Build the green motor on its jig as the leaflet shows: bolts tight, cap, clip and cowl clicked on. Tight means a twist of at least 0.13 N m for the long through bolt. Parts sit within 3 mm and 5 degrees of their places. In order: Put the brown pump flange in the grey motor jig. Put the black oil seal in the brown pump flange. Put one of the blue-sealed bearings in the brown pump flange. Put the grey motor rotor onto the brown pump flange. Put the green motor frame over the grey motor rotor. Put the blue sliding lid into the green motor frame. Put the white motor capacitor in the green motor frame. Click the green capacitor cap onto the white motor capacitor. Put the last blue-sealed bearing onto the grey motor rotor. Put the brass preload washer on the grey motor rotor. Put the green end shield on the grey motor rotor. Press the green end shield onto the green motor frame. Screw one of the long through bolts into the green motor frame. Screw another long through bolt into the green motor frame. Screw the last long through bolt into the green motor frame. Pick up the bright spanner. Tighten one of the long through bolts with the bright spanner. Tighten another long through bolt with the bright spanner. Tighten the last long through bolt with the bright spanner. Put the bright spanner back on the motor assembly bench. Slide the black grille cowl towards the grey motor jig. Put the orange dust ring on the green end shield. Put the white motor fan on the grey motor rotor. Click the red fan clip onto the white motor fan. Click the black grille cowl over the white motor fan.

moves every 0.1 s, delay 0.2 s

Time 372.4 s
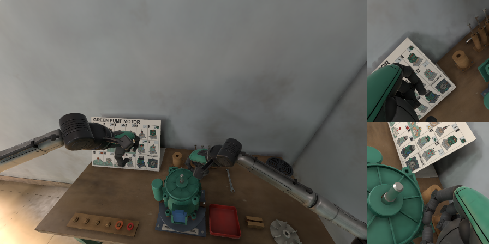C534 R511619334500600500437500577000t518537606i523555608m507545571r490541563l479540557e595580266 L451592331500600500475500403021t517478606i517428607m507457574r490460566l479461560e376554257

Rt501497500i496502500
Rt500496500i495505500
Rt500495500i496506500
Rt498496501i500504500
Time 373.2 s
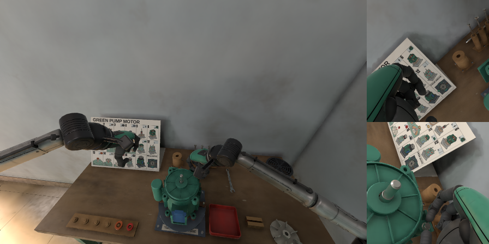C534 R511619334500600500437500578005t514533606i523561608m507545571r490541563l479540557e595580266 L451592331500600500475500403021t517478606i517428607m507457574r490460566l479461560e376554257

Rt502507498i498492497
Rt507511497i495489496
Rt507511496i494490495
Rt507507497
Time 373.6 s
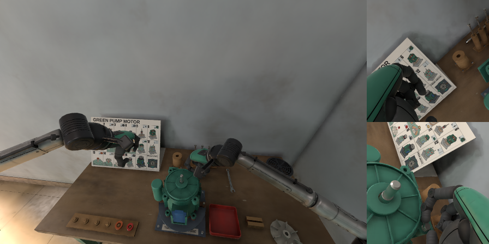C534 R511619334500600500437500578000t511538605i526554607m507545571r490541563l479540557e595580266 L451592331500600500475500403021t517478606i517428607m507457574r490460566l479461560e376554257

Rt508507496
Ri500491495
Rt506509496
R500502499t505509495i500491494
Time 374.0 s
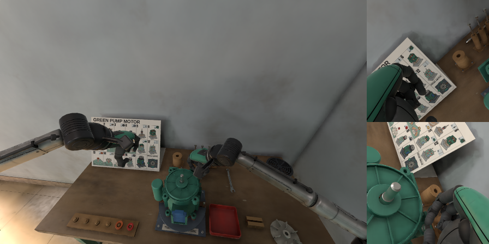C534 R511619334500600500437500578000t515537606i520556609m507545571r490541563l479540557e595580266 L451592331500600500475500403021t517478606i517428607m507457574r490460566l479461560e376554257

Rt505509495i498490493
Rt506509495
Ri502490494
hold
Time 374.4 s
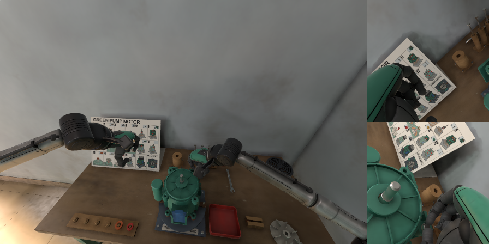C534 R511619335500600500437500578000t517537606i518557609m507545571r490541563l479540557e595580266 L451592331500600500475500403021t517478606i517428607m507457574r490460566l479461560e376554257

Rt502497500i500502499
Rt502496500i499505500
Rt500496500
Rt496498500i503503500
Rt492500500i508499499
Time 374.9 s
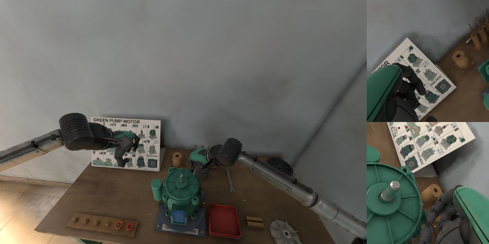C534 R511619334500600500437500578003t520534606i518560608m507545571r490541563l479540557e595580266 L451592331500600500475500403021t517478606i517428607m507457574r490460566l479461560e376554257

Rt490501500i509497499
Rt493502501i506496500
Rt499505500i501494499
Rt505509498i496490497
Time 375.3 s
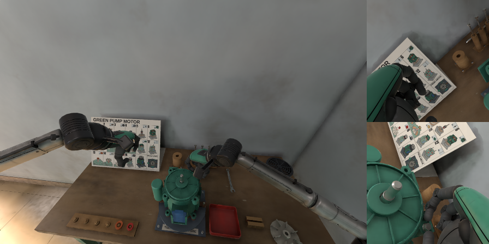C534 R511619334500600500437500578003t511534606i527559608m507545571r490541563l479540557e595580266 L451592331500600500475500403021t517478606i517428607m507457574r490460566l479461560e376554257

Rt507512496i494488495
Rt507507497i495491496
Ri494492495
Rt508507495
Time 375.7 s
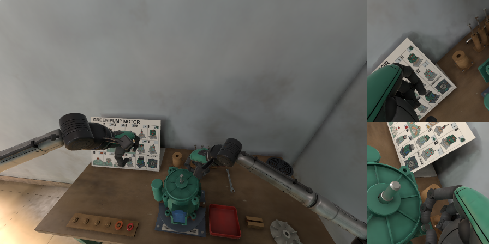C534 R511619334500600500437500578000t511538606i527554608m507545571r490541563l479540557e595580266 L451592331500600500475500403021t517478606i517428607m507457574r490460566l479461560e376554257

Rt508508495
Ri500491494
Rt505510495
Rt505510494
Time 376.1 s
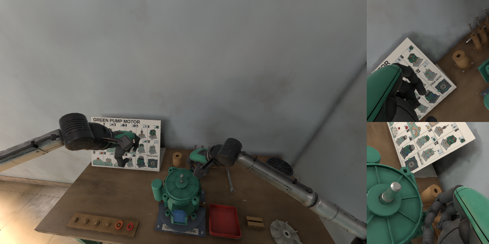C534 R511619334500600500437500578000t516536606i519556609m507545571r490541563l479540557e595580266 L451592331500600500475500403021t517478606i517428607m507457574r490460566l479461560e376554257

Ri500490494
hold
Rt502498500i497501499
Rt502496500i496504499
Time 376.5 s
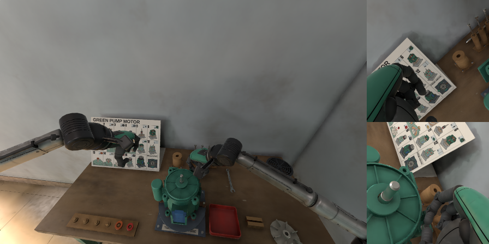C534 R511619334500600500437500578000t518537606i522556609m507545571r490541563l479540557e595580266 L451592331500600500475500403021t517478606i517428607m507457574r490460566l479461560e376554257

Ri497505499
Rt498497500i501504500
Rt493499500i506501500
Rt490501500i509498500
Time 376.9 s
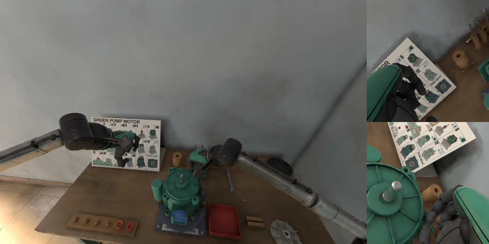C534 R511619334500600500437500578004t520534606i518560608m507545571r490541563l479540557e595580266 L451592331500600500475500403021t517478606i517428607m507457574r490460566l479461560e376554257

Rt491502501i508496500
Rt496503500i502495499
Rt503508498i497492497
Rt507511496i494489495
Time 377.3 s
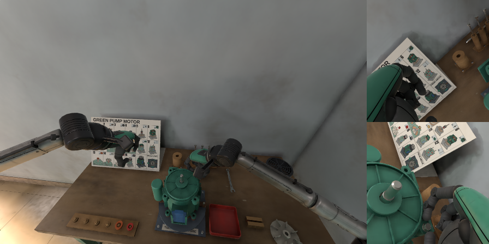C534 R511619334500600500437500578003t510534606i528559608m507545571r490541563l479540557e595580266 L451592331500600500475500403021t517478606i517428607m507457574r490460566l479461560e376554257

Rt508508497i495490496
hold
R500501499
Ri494491494
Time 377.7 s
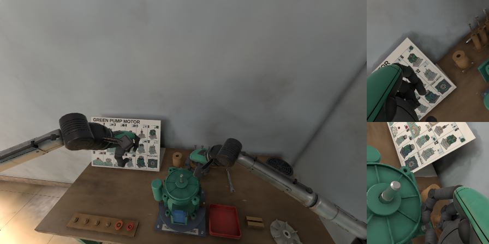C534 R511619334500600500437500578000t512538606i527555608m507545571r490541563l479540557e595580266 L451592331500600500475500403021t517478606i517428607m507457574r490460566l479461560e376554257

Rt505508496
hold
Rt505508496i498491494
hold
